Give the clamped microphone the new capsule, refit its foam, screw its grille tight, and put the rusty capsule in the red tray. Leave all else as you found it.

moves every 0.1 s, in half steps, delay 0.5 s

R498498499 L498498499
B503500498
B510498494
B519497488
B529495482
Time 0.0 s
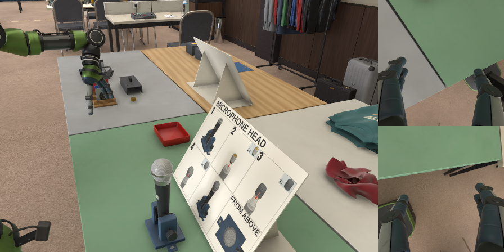C529 R442623323539590481527469409126t500425646i512574647m488574647e355563368 L414623525516599499477502403126t500575645i512426647m488426647e343551490

B538493476
B545491471
B550491467
B554490465
B556489464
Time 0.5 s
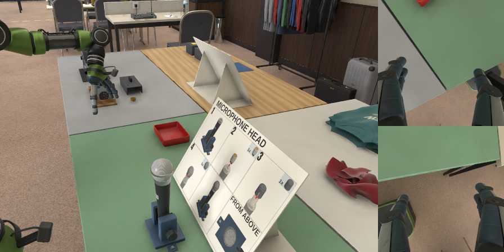C529 R444622321539590481524469408126t500425646i512574647m488574647e358563369 L421622525516599498475503403126t500575645i512426647m488426647e348551491

B556489465
B553490466
B549491468
B544492471
B537493476
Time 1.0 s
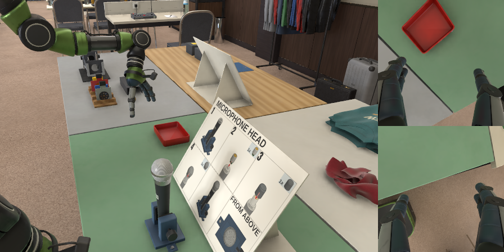C529 R460623315536590476514469406126t500425646i512574647m488574647e377563372 L460623520515599497464502407126t500575645i512426647m488426647e380551495

B528495482
B519497488
B509499494
hold
hold
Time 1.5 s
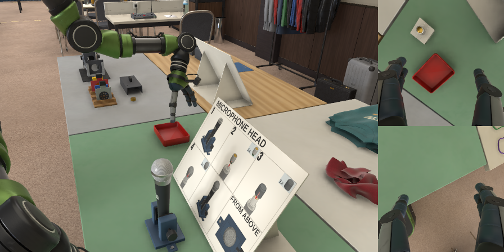C529 R474623307533590472503469405126t500425646i512574647m488574647e399563372 L497623510514599495453502412126t500575645i512426647m488426647e416551494

R503490518500504502500t500502500i500499500m500499500 B500500500
R513486539498508504500t500507503i500495502m500495502
R527474570495512508500t500504501i500498501m500498501
R533466595495516510500t500511504i500491503m500491503
R535456615495520510500t500499498i500499499m500499499
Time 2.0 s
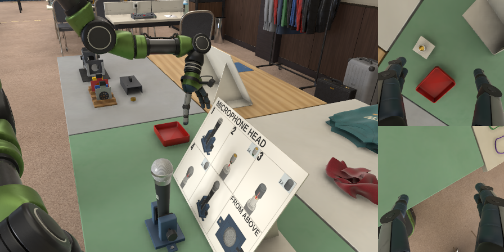C529 R477623304533590471500470405126t500425646i512574647m488574647e406563372 L506623506515599495451502413126t500575645i512426647m488426647e428551493

R534452623495522510500t500500498i500495499m500495499
R534450627495524510500i500501498m500501498
R536450625495524512500t500505499i500496499m500496499
R540452626495524512500t500504499
R542452626495522512500t500507499i500493499m500493499
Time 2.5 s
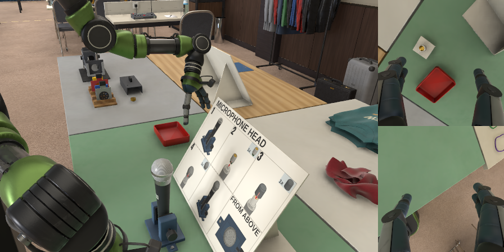C529 R481618316526591467494467406118t500433648i512568649m488568649e402563375 L507623506514599495451502413126t500575645i512426647m488426647e428551493

R542452628495522512500i500497499m500497499
R540450628495522512500t500505500i500496499m500496499
R538450627495524512500t500506500i500495500m500495500
R538452627495524512500t500506500i500494500m500494500
R534454627497524512500t500506500i500494500m500494500
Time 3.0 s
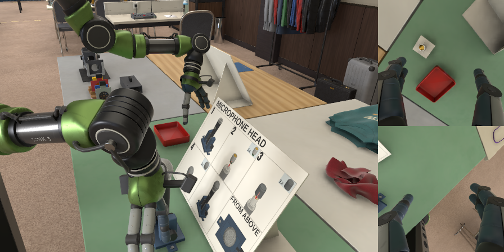C529 R489608342511590459481461410111t500435646i512563647m488563647e396562372 L506623506515599494451502413126t500575645i512426647m488426647e428551493

R526456628497524514500t500506500i500494500m500494500
R506464631495526514500t500506501
R486474631495526514500t500515501i500489501m500489501
R464484628495524512500t500501500i500499500m500499500
R451492616495522512500
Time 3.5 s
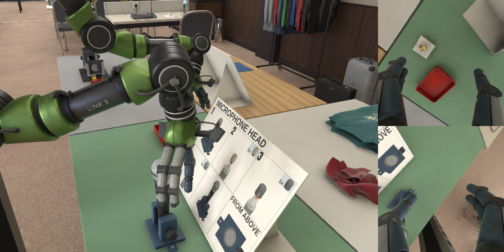C529 R498598369496589454470455416095t500444645i512556646m488556646e410563368 L506623506515599495451502413126t500575645i512426647m488426647e428551493

R453496591497518510500
R465498565498514506500i500502500m500502500
R479500534500508504500
Rt500499500
R496500502
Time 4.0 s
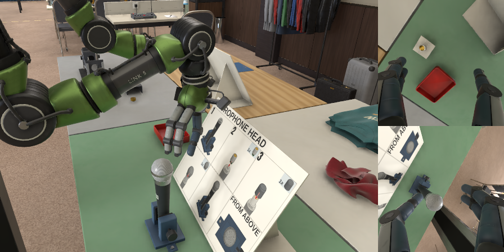C529 R497592397479585453460448424076t500454646i512548647m488548647e426562375 L507623507515599494451502413126t500575645i512426647m488426647e428551493

hold
hold
hold
hold
hold
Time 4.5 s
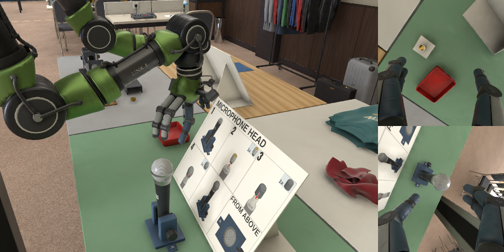C529 R491592408472584453456445429084t500449645i512551647m488551647e428561379 L506623507515599494451502413126t500575645i512426647m488426647e428551493

hold
R498498498
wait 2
R495512488500506500500t500503500i500498500m500498500
R492526477500514500500t500509500i500493500m500493500
R487546465500524500500t500505500i500495500m500495500
R485556459502528500500t500505500i500495500m500495500
R483556461502522500500t500502500i500498500m500498500
R483550467500514500500t500509500i500494500m500494500
R482540474t500503500i500497500m500497500
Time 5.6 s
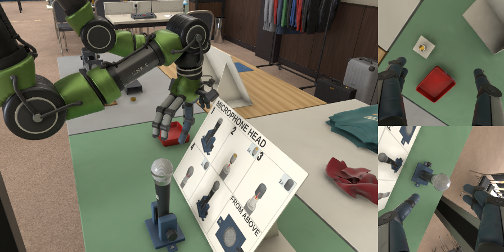C529 R491592408472584453456445429084t500449645i512551647m488551647e428561379 L506623507515599494451502413126t500575645i512426647m488426647e428551493

R483534481t500508500i500494500m500494500
R489522487t500499500i500498500m500498500
hold
hold
Rt500505500i500496500m500496500
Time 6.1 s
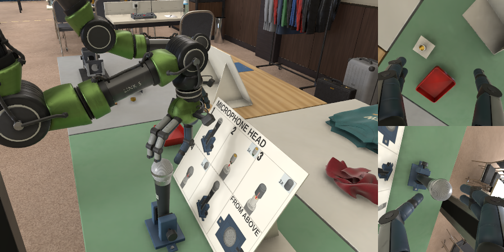C529 R488603401464584459446445436070t500457645i512544647m488544647e423562374 L506623506515599494451502413126t500575645i512426647m488426647e428551493

Rt500512500i500488500m500488500
Rt500512500i500488500m500488500
Rt500502500i500498500m500498500
Rt500510498i500496499m500496499
R496498498t500520494i500489497m500488497
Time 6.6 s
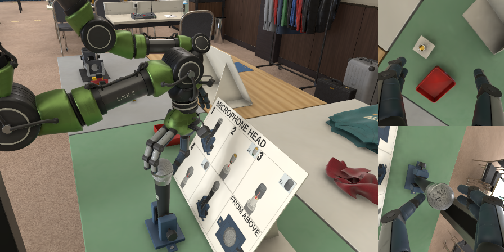C529 R486607398464584459445445437063t500460645i512540647m488540647e420563373 L506623507515599494451502413126t500575645i512426647m488426647e428551493

Rt500528490i500481495m500481495
Ri500484495
Rt500531489i500480494m500478494
Rt500530489
hold
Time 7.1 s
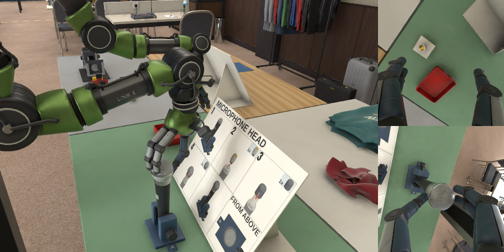C529 R487608399464584459445445437047t500467646i512531646m488531646e420563373 L507623507515599494451502413126t500575645i512426647m488426647e428551493

hold
R492496499500450500500
R488496501500400500500
R484496501500360500500
R484496499500350500500
R484496495500348502500
R485496493500346502500
R487496489500346502500
R489498487500348502500
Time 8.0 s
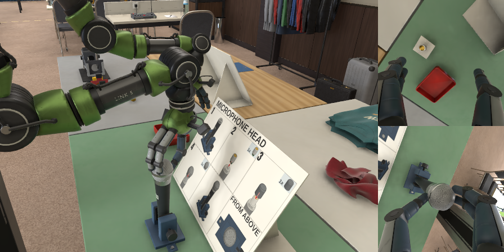C529 R487608399474584452460445426043t500468645i512529646m488530646e418563372 L507623507515599494451502413126t500575645i512426647m488426647e428551493

R491498485500350502500
R493496483500352500500
R497496484500356500500
R499496484498360500500
R503496484498362500500
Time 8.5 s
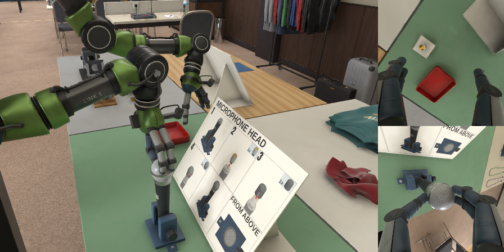C529 R485608399532584456548445432043t500468645i512528646m488529646e404563364 L506623507515599494451502413126t500575645i512426647m488426647e428551493

R505496484498362498500
R507496487498360498500
R511496489498358498500
R513496491498354498500
R513496493500352498500
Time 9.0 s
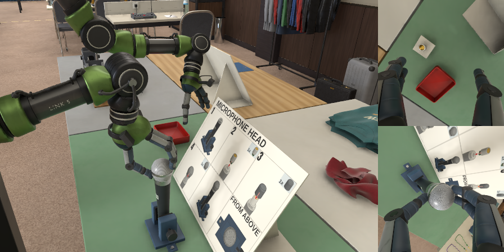C529 R485607398554584507583446510043t500468645i512528646m488529646e392561359 L506623507515599494451502413126t500575645i512426647m488426647e428551493

R514496497500350498500
R514496499500348498500
R512496503500348498500
R511496507500346498500
R508496507500370498500t500517496i500489498m500488497
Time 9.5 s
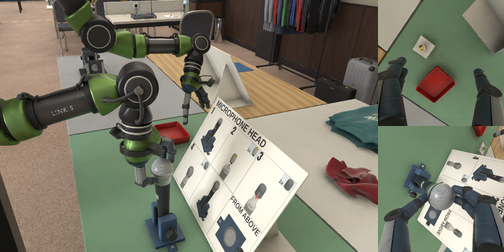C529 R485607397521584550534446577043t500468645i512528646m488529646e395562365 L506623506515599494451502413126t500575645i512426647m488426647e428551493

R504496504500416498500t500502500i500499500m500499500
R500496502500482498500t500499500i500501500m500501500
R494498498500556498500t500497500i500502500m500502500
R492498493500612498500t500497500i500503500m500503500
R489500493500642498500t500494500i500508500m500508500
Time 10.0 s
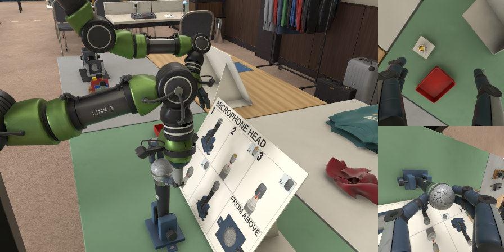C529 R486607397464584542447445565043t500468645i512528646m488530646e412563368 L507623506515599495451502413126t500575645i512426647m488426647e428551493

R489498493500650498500t500492500i500509500
R488498497500652500500
R488498499500650500500t500498500m500503500
R490500501500648500500
R490500503500646500500
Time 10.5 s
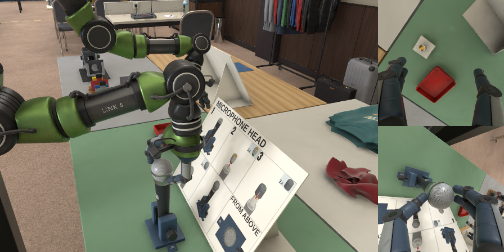C529 R486607397463584539443446561050t500465645i512531646m488532646e413563368 L507623507515599494451502413126t500575645i512426647m488426647e428551493

R492500503502642500500
R492500503502640500500
R494500504502638500500
R496500506500638500500
R497500508500640500500
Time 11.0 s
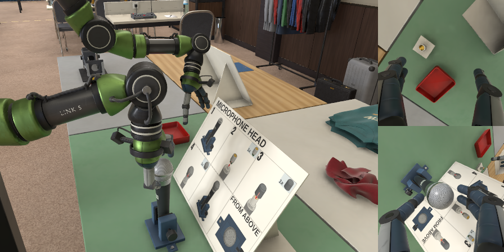C529 R485607397519584551529446579064t500458645i512539646m488539646e396562365 L506623507515599494451502413126t500575645i512426647m488426647e428551493

R499498508500644500500
R501498508502646500500
R501498508502650500500
R504500506502650500500
R506498504502652500500
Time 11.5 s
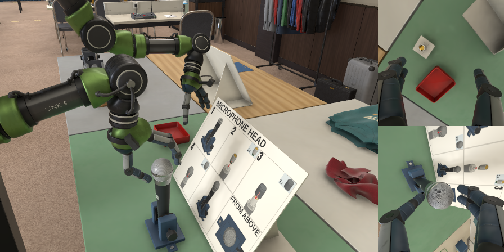C529 R485607398554584510582445515064t500459645i512540646m488540647e392561359 L506623506515599494451502413126t500575645i512426647m488426647e428551493

R506498502502652500500
R508498501502652500500
R508498499500652500500
R508500497500648500500t500503500i500498500m500498500
R504498496500612500500t500511500i500489500m500489500
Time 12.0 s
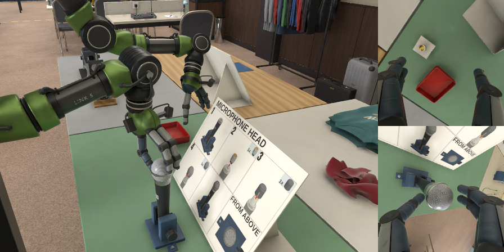C529 R486607398534584457552445435064t500459645i512540646m488540647e404563364 L507623507515599494451502413126t500575645i512426647m488426647e428551493

R502498498500564498500t500512500i500488500m500488500
Rt500505500i500496500m500496500
Rt500508498i500495499m500495499
Rt500518495i500489497m500488497
Rt500529490i500480495m500480494
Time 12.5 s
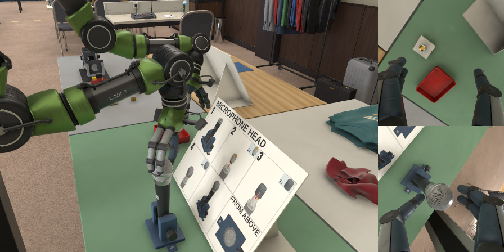C529 R486607398476584451465445424063t500459645i512539646m488540647e418563372 L507623507515599494451502413126t500575645i512426647m488426647e428551493

R496498498
R496498498t500530490i500480495m500479494
hold
Rm500479494
hold
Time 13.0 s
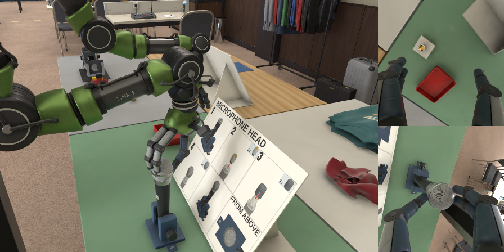C529 R487607399464584459444446437045t500467645i512529646m488530646e420563373 L506623507515599494451502413126t500575645i512426647m488426647e428551493

hold
R492498499500450500500
R490498501500400500500
R486498501500360500500
R484498499500350502500
R484498495500348502500
R487498493500346502500
R487498489500346502500
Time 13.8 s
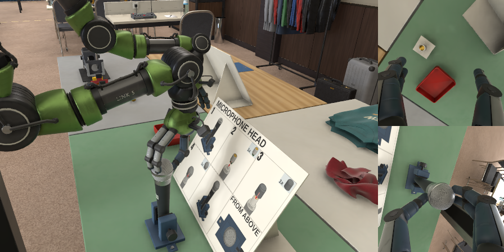C529 R487607399467584457448446434043t500468644i512528646m488529646e419563372 L507623507515599494451502413126t500575645i512426647m488426647e428551493

R489498487500348500500
R493498485500350500500
R495498484500352500500
R497498484498356500500
R501498484498358500500
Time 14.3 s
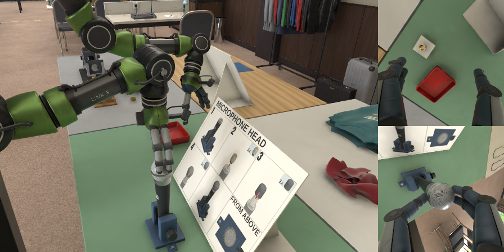C529 R486607399521584450532445422043t500468644i512528646m488529646e408563366 L506623507515599494451502413126t500575645i512426647m488426647e428551493

R503498486498360500500
R505498486498362500500
R507498489498360498500
R509498491498358498500
R511498493498356498500
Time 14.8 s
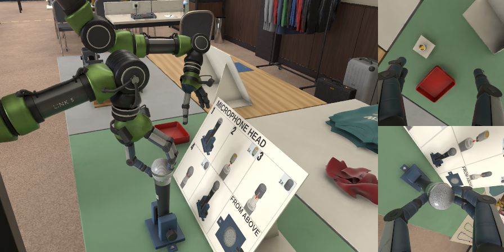C529 R485607398554584496584446493043t500468644i512528646m488529646e393562359 L506623507515599494451502413126t500575645i512426647m488426647e428551493

R512498495498352498500
R512498497500350498500
R512498501500348498500
R512498503500346498500
R509498507500346498500t500529490i500479493
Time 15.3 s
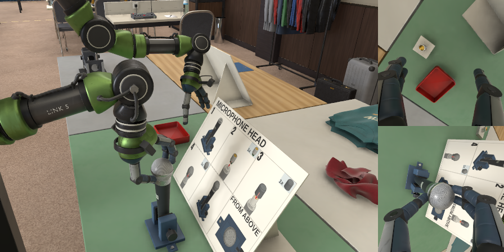C529 R485607397532584545549445568043t500468644i512528646m488529646e393562363 L506623506515599494451502413126t500575645i512426647m488426647e428551493

R508498507500368498500t500517496i500488497m500488497
R504498504500416498500t500501500i500499500m500499500
R498498502500482498500t500499500i500501500m500501500
R494498498500558498500t500497500i500502500m500502500
R491498493500612498500t500497500i500503500m500503500
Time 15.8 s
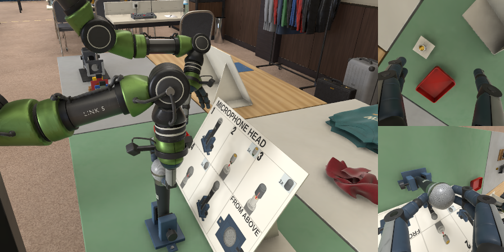C529 R486607397475584549463445575043t500469644i512528646m488529646e409563368 L507623506515599494451502413126t500575645i512426647m488426647e428551493

R489498491500642500500t500493500i500509500m500508500
R489498493500650500500t500492500i500509500m500508500
R488500497500652500500
R488500499500650500500t500498501
R488500501500648500500
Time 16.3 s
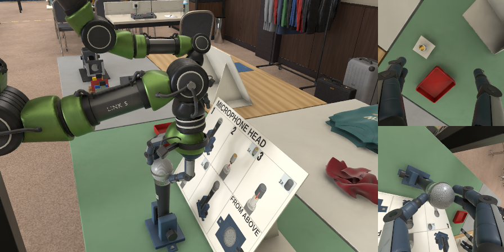C529 R487607397456584532432446550047t500466645i512530646m488531646e416563369 L507623507515599494451502413126t500575645i512426647m488426647e428551493

R490498503500646500500
R492500503500642500500
R492500503500640500500
R494500506502638500500
R496498506502638500500
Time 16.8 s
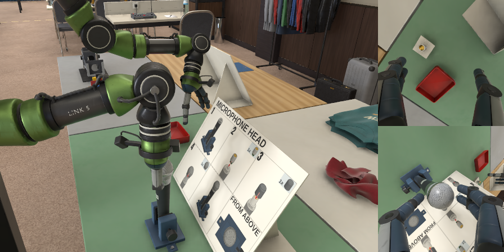C529 R486607397507584554511446583064t500458645i512539646m488539646e399563366 L506623506515599494451502413126t500575645i512426647m488426647e428551493

R497500508502640500500
R499500508500644500500
R501500508500646500500
R502498506500650500500
R504498506502650500500
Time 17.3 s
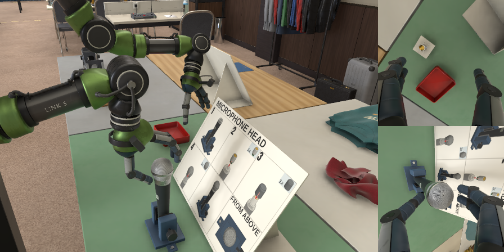C529 R485607398551584520578446532064t500459646i512540646m488539646e391561360 L506623506515599494451502413126t500575645i512426647m488426647e428551493

R506498504502652500500
R506498504502652500500
R508498501502652500500
R508498499500652500500
R506500494500648500500t500502500i500498501m500498501
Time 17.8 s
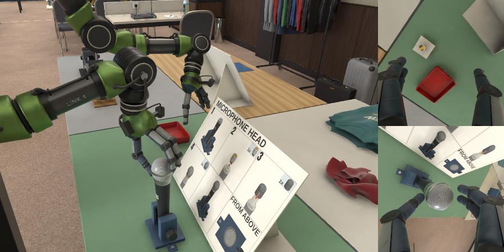C529 R486607398543584466566445448064t500459646i512540646m488539646e401563362 L507623507515599494451502413126t500575645i512426647m488426647e428551493

R504500496500612498500t500511500i500489501m500489501
R502498498500564498500t500512500i500488500m500488500
R498498500t500508500i500493500m500493500
Rt500505499i500498499m500498499
Rt500515495i500492497m500491497
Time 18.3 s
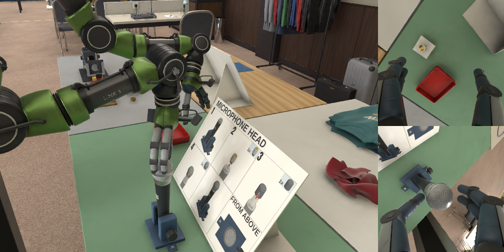C529 R486607398488584447482445418064t500459646i512540646m488539646e415563371 L507623507515599494451502413126t500575645i512426647m488426647e428551493

Rt500526491i500483495m500483495
Rt500528490i500482495m500481495
Rt500530489i500479494m500478494
hold
Rt500529490
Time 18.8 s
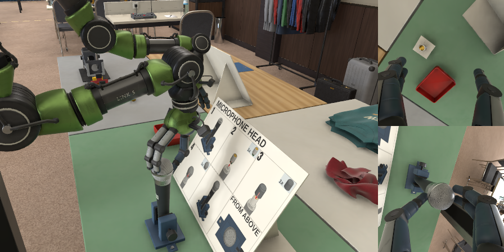C529 R487607399464584459445446437047t500466646i512530647m488531647e420563373 L507623507515599494451502413126t500575645i512426647m488426647e428551493

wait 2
R494496500500450500500
R490496501500400500500
R486496501500360500500
R486496499500350500500
R486496495500346500500
R487496493500346500500
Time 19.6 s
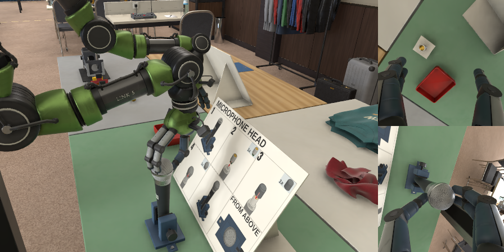C529 R487607399464584459445446437043t500468645i512528646m488529646e419563373 L507623507515599494451502413126t500575645i512426647m488426647e428551493

R487496491500346502500
R489496489500348502500
R491496487500350502500
R495496486500352500500
R497496484500356500500
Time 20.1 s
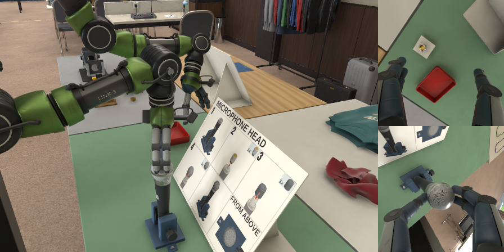C529 R486607399509584446514445417043t500468645i512528646m488528646e410563368 L506623507515599494451502413126t500575645i512426647m488426647e428551493

R499496484498358500500
R501496486498360498500
R505496486498360498500
R507496489500360498500
R509496489498358500500
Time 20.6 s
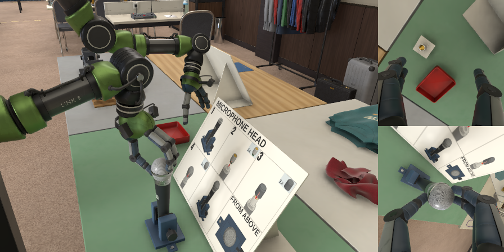C529 R485607398552584485580446475043t500467645i512527646m488528646e396562360 L506623507515599494451502413126t500575645i512426647m488426647e428551493

R511496491498356498500
R511496493498352498500
R512496497500350498500
R512496499500348498500
R512496503500346498500
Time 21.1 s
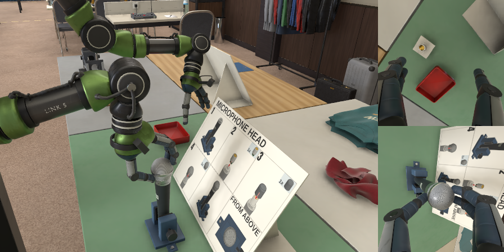C529 R485607398540584537562445556043t500468645i512528646m488528646e391562362 L506623507515599494451502413126t500575645i512426647m488426647e428551493

R510496505500346498500
R508496505500368498500t500517496i500489497m500488497
R504496504500416498500t500502500i500499500m500499500
R500496500500484498500t500499500i500501500m500501500
R494496496500558498500t500497500i500502500m500502500
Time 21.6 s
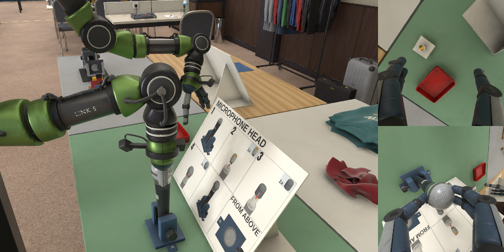C529 R486607397486584553480445581043t500468645i512528646m488528646e406563367 L507623506515599494451502413126t500575645i512426647m488426647e428551493

R491498491500612498500t500497500i500503500m500503500
R489500491500642500500t500493500i500509500m500509500
R489500493500650500500t500492500i500509500
R488500497500652500500t500495500m500507500
R488498499500650500500t500499500
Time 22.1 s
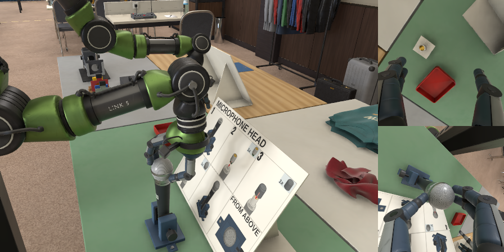C529 R487607397453584527428445543046t500466645i512529646m488530646e417563369 L507623507515599494451502413126t500575645i512426647m488426647e428551493

R488498501500648500500
R490498503500646500500
R492500503500642500500
R492500505500640500500
R494500506500638500500
